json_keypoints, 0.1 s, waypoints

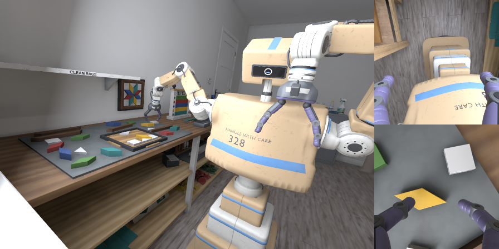R -156 -783 843, -21 -34 -92, -86 52 0, 65, tips 0 -41 146, 0 41 146. L 228 96 1032, 0 0 -100, -1 -100 0, 126, tips 0 75 146, 0 -74 147. Base. Camera 779 104 1145, -83 -51 -24, -54 83 11
{"right": {"points": [-131.3, -742.7, 953.0, -120.0, -805.0, 842.6, -192.6, -761.2, 843.0], "thumb": [0.0, -40.7, 145.9], "index": [0.0, 40.6, 146.5]}, "left": {"points": [228.0, 96.5, 1152.1, 226.9, 23.3, 1032.2, 228.2, 169.4, 1032.1], "thumb": [0.0, 74.6, 146.0], "index": [0.0, -74.0, 146.6]}, "base": [0.0, 0.0, 0.000]}

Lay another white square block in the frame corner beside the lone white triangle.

{"right": {"points": [-219.8, -776.3, 937.7, -197.9, -845.9, 833.4, -278.7, -820.7, 834.0], "thumb": [0.0, -40.8, 145.9], "index": [0.0, 40.3, 146.4]}, "left": {"points": [228.0, 96.7, 1152.1, 228.0, 23.7, 1032.1, 227.9, 169.8, 1032.1]}, "base": [0.0, 0.1, 0.000]}
